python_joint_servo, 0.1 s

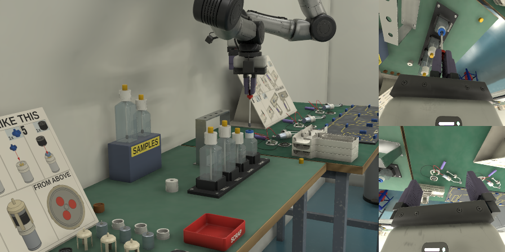R joints -29 10 -15 134 2 -103 18, 196 -193 282, 0 0 -100, 0 -100 0, 94. L joints 33 41 -111 130 18 -82 8, 128 149 239, 0 0 -100, -100 9 0, 7. Torso joints 670. Base. Camera 65 1759 479, 15 -96 -21, -99 -15 -2
right.servo_j([-0.502, 0.183, -0.259, 2.336, 0.032, -1.806, 0.322])
right.gripper.move(0.094)
left.servo_j([0.571, 0.723, -1.935, 2.262, 0.316, -1.426, 0.147])
left.gripper.move(0.007)
torso.move(0.670)
base.move(0.000, 0.000, 0.000)

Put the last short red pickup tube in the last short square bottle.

left.servo_j([0.564, 0.718, -1.935, 2.244, 0.310, -1.414, 0.146])
left.gripper.move(0.000)
